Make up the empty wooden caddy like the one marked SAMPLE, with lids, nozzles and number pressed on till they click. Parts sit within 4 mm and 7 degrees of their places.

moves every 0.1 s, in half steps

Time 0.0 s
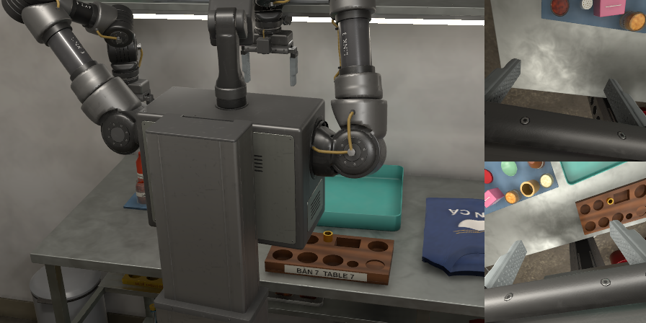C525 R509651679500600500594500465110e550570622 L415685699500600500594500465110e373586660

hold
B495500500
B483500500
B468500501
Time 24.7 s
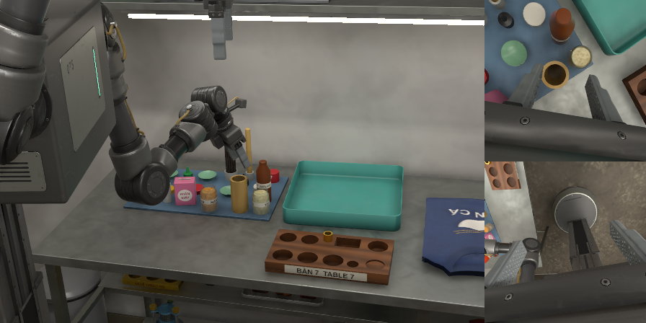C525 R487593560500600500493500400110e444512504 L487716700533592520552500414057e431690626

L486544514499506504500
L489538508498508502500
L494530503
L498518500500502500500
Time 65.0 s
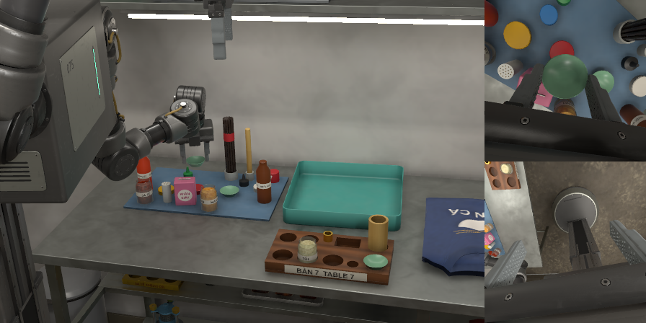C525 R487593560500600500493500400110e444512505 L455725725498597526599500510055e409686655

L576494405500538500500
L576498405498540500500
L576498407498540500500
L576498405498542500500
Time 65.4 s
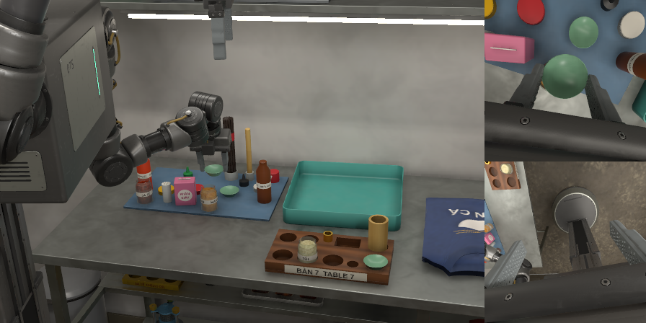C525 R487593560500600500493500400110e444512505 L470724707504597525599500483055e407687651

L576500405500540498500e512506486
L578502405500542498500
L578502407500542500500
L578500407498542500500
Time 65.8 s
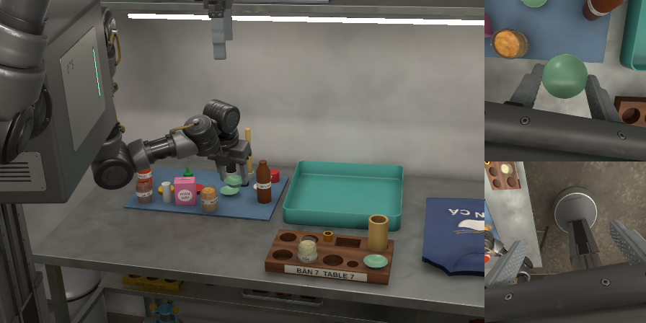C525 R487593560500600500493500400110e444513505 L485724688511597523590500457055e410688649

L580502408498540500500
L582504408500540498500
L583502410500540498500
L583502412500540498500
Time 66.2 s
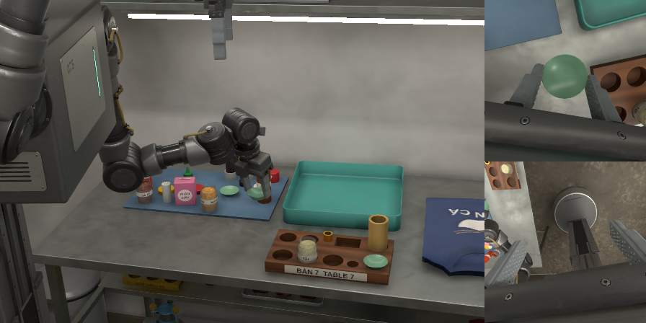C525 R487593560500600500493500400110e444512505 L500725670517597519575500434055e418689646

L585502414500540500500
L585502416500538500500
L588502419498536500500
L592500421498536498500
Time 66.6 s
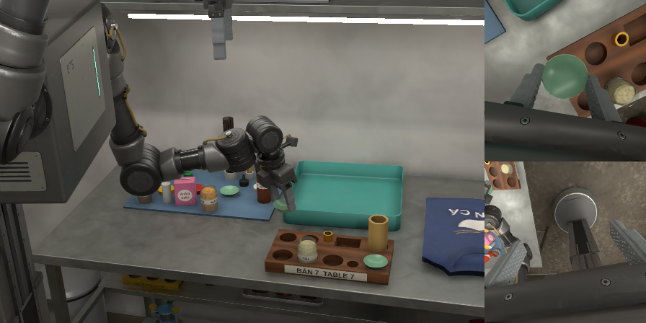C525 R487593560500600500493500400110e444512505 L517725653521597514555500416055e431689639

L594500422500536498500
L594500422500536498500
L593500427500536500500
L595498428500534500500
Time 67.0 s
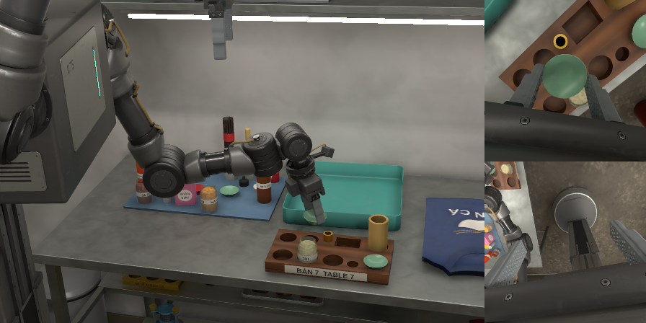C525 R487593560500600500493500400110e444512505 L536725638524597508533500406055e447685630

L597498430500534500500
L598498432500532498500
L594498437500530498500
L587498444500526498500
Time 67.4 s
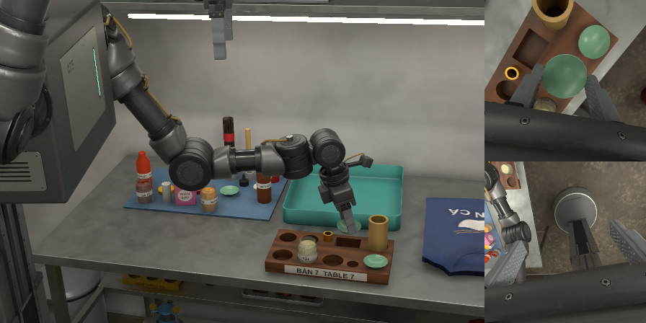C525 R487593560500600500493500400110e444512505 L555725624525597503511500401055e464677623

L574500453500524498500
L554506466500518498500
L533514479500510498500
L515534492500504500500
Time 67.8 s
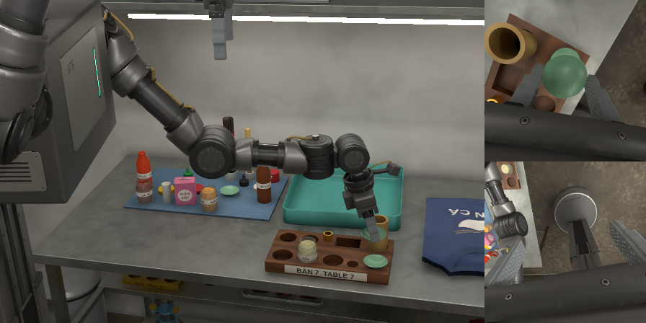C525 R487593560500600500493500400110e444512505 L567726617526597500498500400055e475669619

L506550497
L500552502
L498544500
L498526500
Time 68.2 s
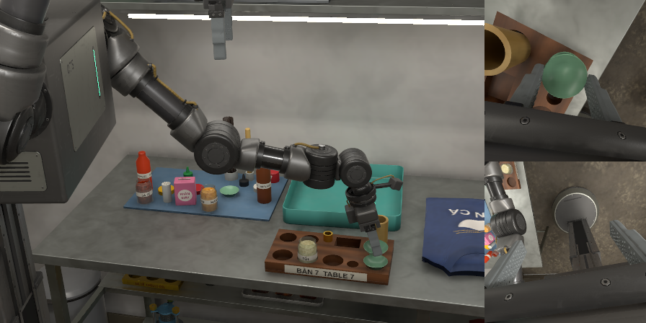C525 R487593560500600500493500400110e444512505 L568736616526597500497500400055e477666619

hold
hold
hold
hold
L500506500
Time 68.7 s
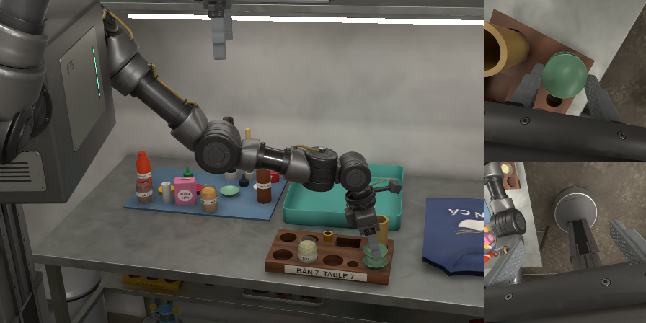C525 R487593560500600500493500400110e444512504 L567737616526597500498500400055e478666618

L502512500
L502516500
L502514500498500500500
L500516500
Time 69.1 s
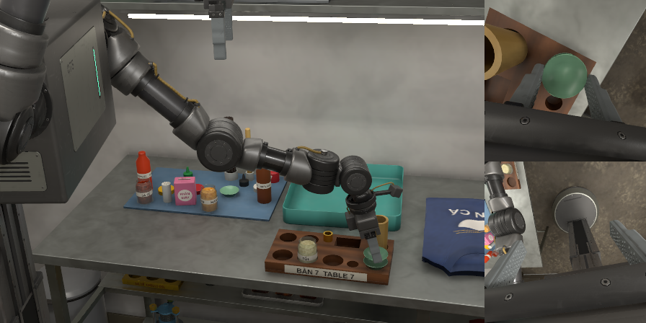C525 R487593560500600500493500400110e444513504 L568740616526597499498500400055e479665618

L500516500
L498514500
L500512500
L500508500
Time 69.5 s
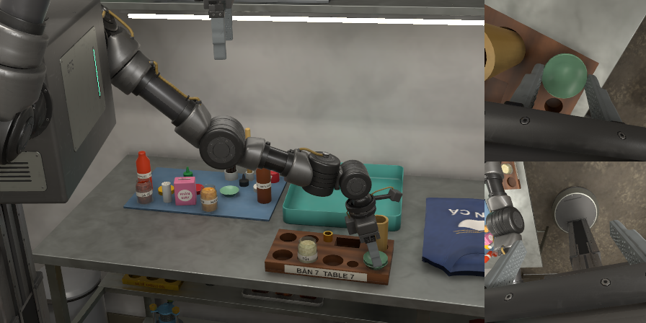C525 R487593560500600500493500400110e444512504 L568743616526597499498499400055e480663619

L500506500
hold
hold
L500500500500500500513
hold
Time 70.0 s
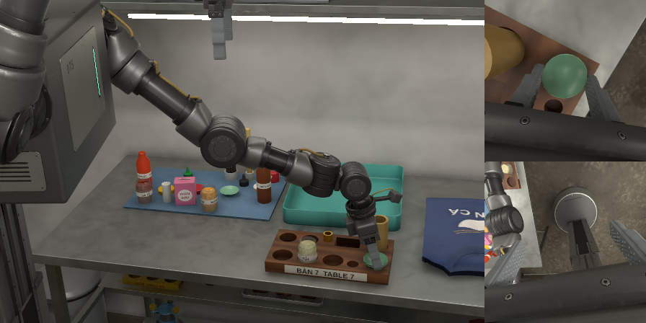C525 R487593560500600500493500400110e444512505 L568744616526597499498499400055e481663619

hold
hold
L500498500
L500482500
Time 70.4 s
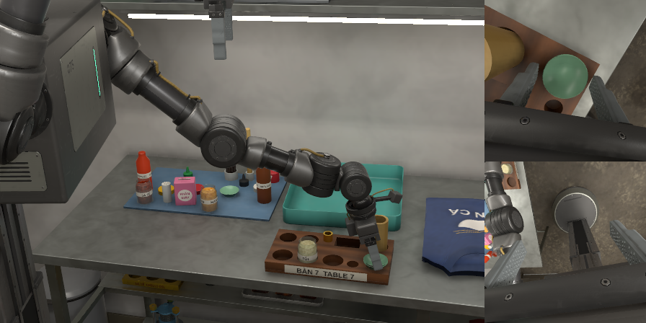C525 R487593560500600500493500400110e444513504 L568744616526597499498499400068e481663619

L498464498
L498444498
L498434500
L495430505500498500500
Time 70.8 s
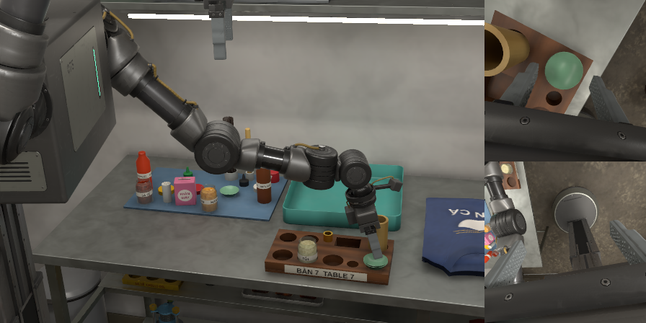C525 R487593560500600500493500400110e444513504 L568734616526597499498499400068e477667619

L484436512500494500500
L467454525500490500500
L451472537500488500500
L435494553500486500500
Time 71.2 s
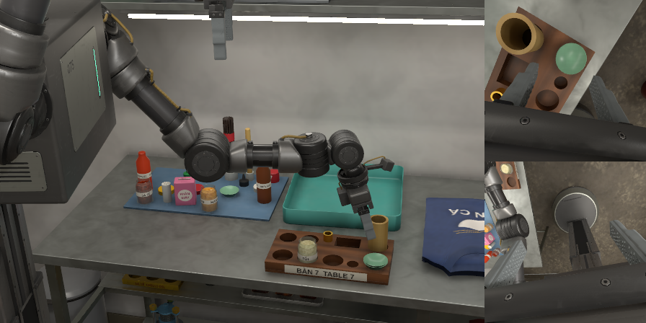C525 R487593560500600500493500400110e444513504 L562724620526596500503499400068e470673620

L422508563500484500500
L415522570500482502500
L413526571500480500500
L413528574502478500500
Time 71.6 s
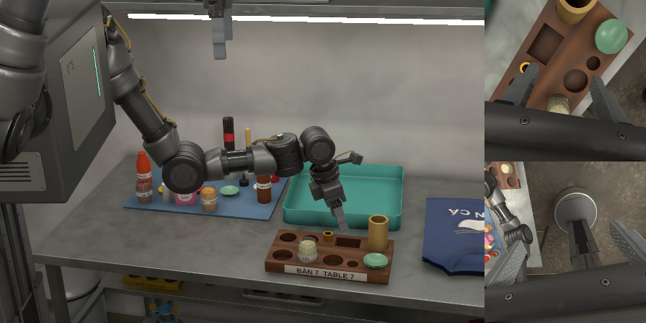C525 R487593560500600500493500400110e444513504 L546727634526596503515499401068e455682625

L413528574502476500500
L415526574500476500500
L416524576500474500500
L418520580500474500500
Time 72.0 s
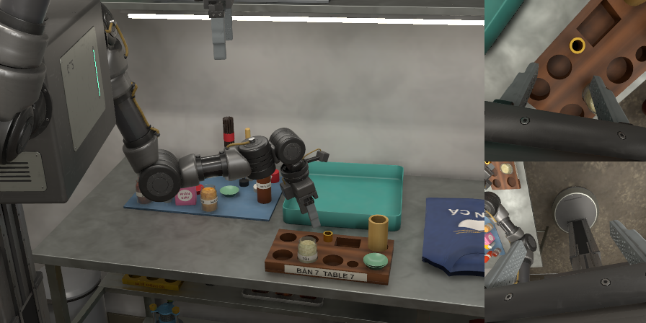C525 R487593560500600500493500400110e444513504 L529732648526596508531499405068e439688629

L418516582502474498500
L421512584502474498500
L423512585502472500500
L425508589502472500500
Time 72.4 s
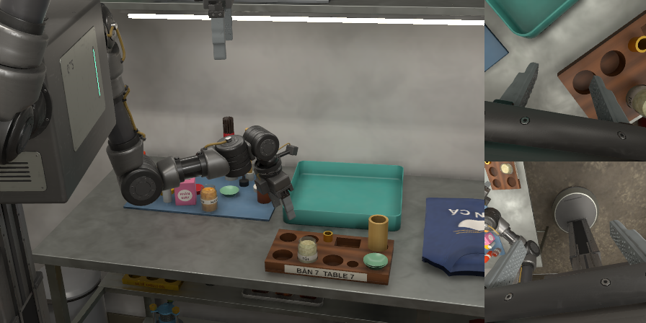C525 R487593560500600500493500400110e444513504 L513735665525596513548499412068e428691630

L426508591502472500500
L430508592502474500500
L434506594500474500500
L437508598500474500500
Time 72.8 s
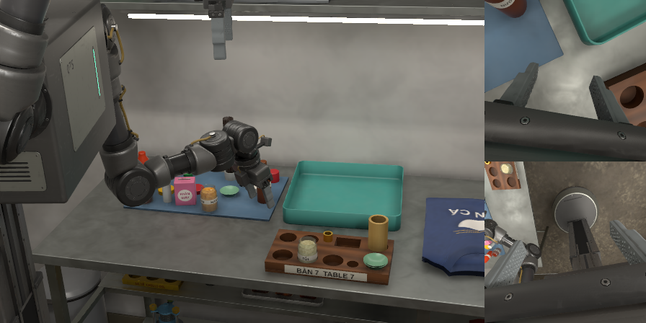C525 R487593560500600500493500400110e444513504 L499736684523596518563499423068e423691630

L439508599500474500500
L441510601502476500500
L443510601502476502500
L445512598500478502500
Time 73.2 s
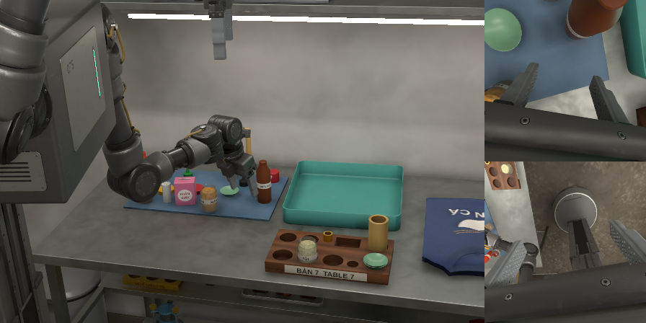C525 R487593560500600500493500400110e444512504 L487738703519596521575499434068e425691634

L449512596498480502500
L457510585498482502500
L465510569498484502500
L475512550498488502500
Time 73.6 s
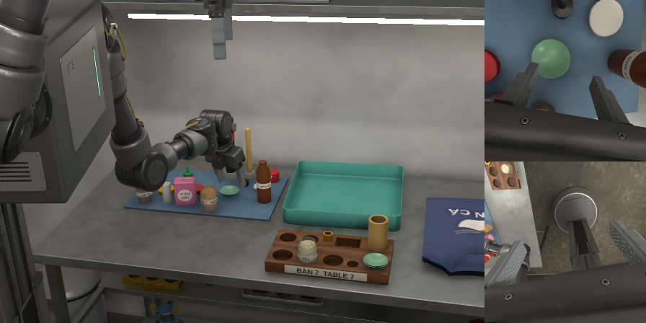C525 R487593560500600500493500400110e444512504 L479741721515596522583499445068e429689642

L482516533498492502500
L492512515
hold
hold
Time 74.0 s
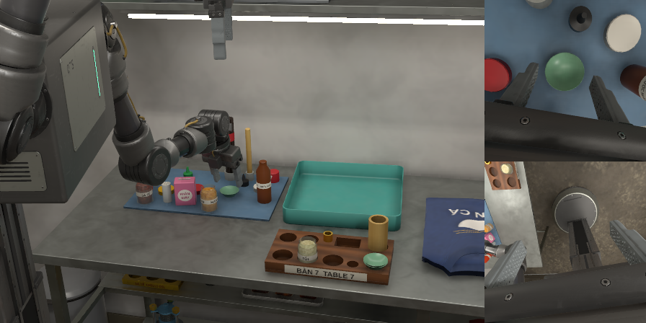C525 R487593560500600500493500400110e444512504 L477743725514597521585500447068e430687646

hold
L500508498
L500518498502500500500
L502528498
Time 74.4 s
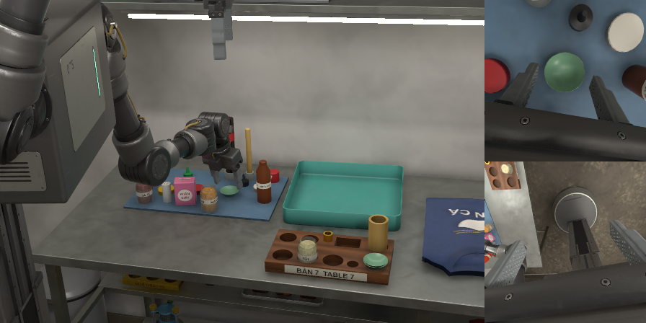C525 R487593560500600500493500400110e444512504 L477745725514597522585500448068e430688646

L502530500
L500524500
L500514500
hold
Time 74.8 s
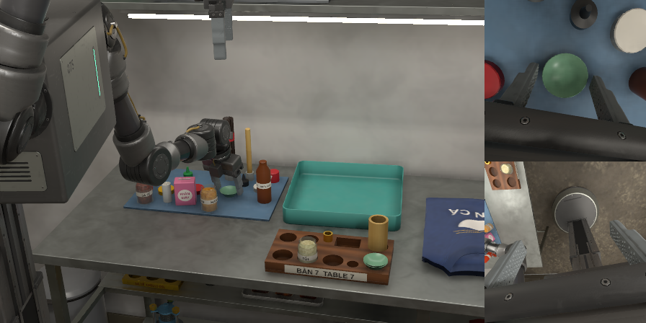C525 R487593560500600500493500400110e444512505 L477750725514597522585500447068e431687646

hold
hold
L500500500500500500488
hold
hold
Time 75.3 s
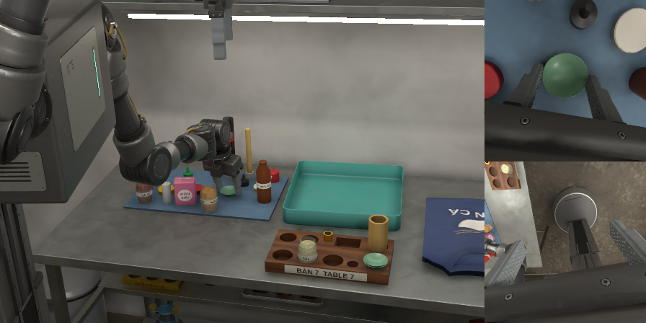C525 R487593560500600500493500400110e444512505 L477750725514597522585500447057e431687646

hold
L500500500500500500497
hold
L500500500500500500496
L500500500500500500508
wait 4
L500486498500500500507
L503472492500502500500
L510464472500504500500
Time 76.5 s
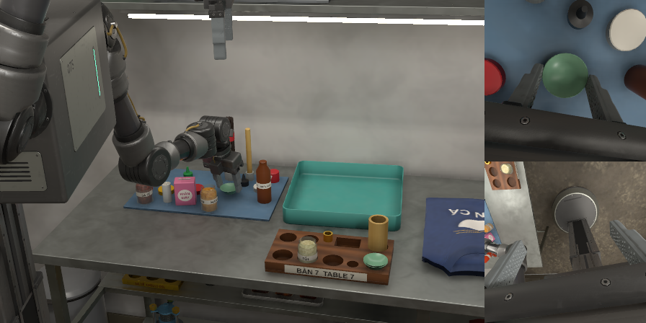C525 R487593560500600500493500400110e444512505 L477746724514596522585500447057e431688645

L518466453500506500500
L527468432500508500500
L535470416500510500500
L543470403500512500500
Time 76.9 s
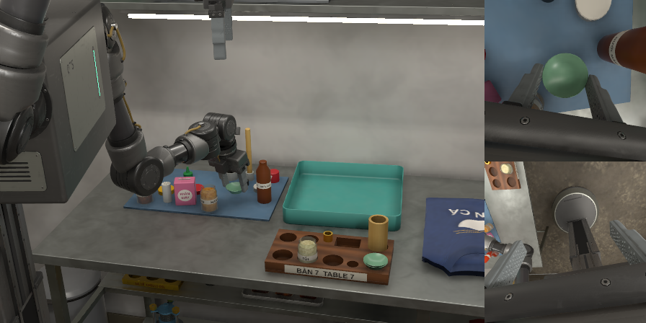C525 R487593560500600500493500400110e444513505 L483740710515596522581500442057e426690639

L546472397500514500500
L550472394500518500500
L552474394500520500500
L554474394498522500500
